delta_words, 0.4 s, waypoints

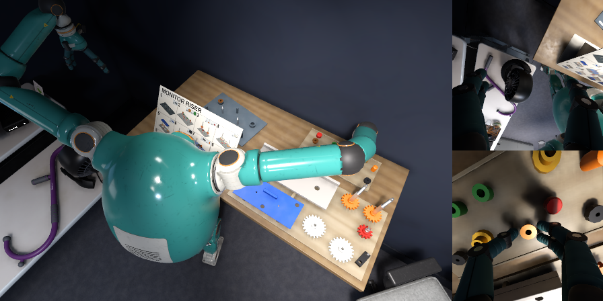R 493 1008 560, 2 100 -2, 54 -3 -84, 30, tips 0 -24 145, 12 23 147, -12 23 146. L -556 660 814, 0 100 -1, 97 -1 -25, 126, tips 0 75 145, 12 -74 147, -12 -74 147. Base. Camera 1876, -2 84 54, 100 3 0

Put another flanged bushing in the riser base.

R up 1 tipaway 0 close 10t500506500i500494500m500495500 L left 1 near 1 B499499500
